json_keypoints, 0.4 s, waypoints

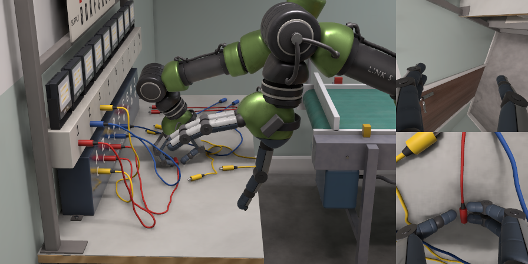R 492 -336 1, 9 -6 -99, 97 22 8, 16, tips 0 -17 128, 12 16 130, -12 16 131. L 388 252 261, 71 7 -70, -70 -7 -71, 126, tips 0 75 145, 12 -74 147, -12 -74 147. Base. Camera 366 1064 645, 5 -93 -37, -100 -4 -2
{"right": {"points": [480.5, -329.0, 120.3, 474.1, -339.6, -0.4, 509.2, -331.8, 2.5], "thumb": [0.0, -17.5, 128.2], "index": [11.5, 15.8, 130.3], "middle": [-11.5, 15.6, 130.6]}, "left": {"points": [302.3, 243.1, 345.0, 336.6, 246.8, 208.9, 438.5, 256.8, 313.1], "thumb": [0.0, 75.2, 145.4], "index": [11.5, -74.0, 146.5], "middle": [-11.5, -74.1, 146.5]}, "base": [0.0, 0.0, 0.000]}

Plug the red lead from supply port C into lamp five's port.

{"right": {"points": [481.1, -328.4, 113.2, 478.8, -337.9, -7.2, 506.8, -331.7, -4.8], "thumb": [0.0, -13.7, 129.8], "index": [11.5, 8.1, 130.4]}, "left": {"points": [303.2, 243.0, 345.0, 337.2, 246.6, 208.7, 439.3, 256.7, 312.8], "index": [11.5, -74.1, 146.5]}, "base": [-0.1, 0.0, 0.000]}
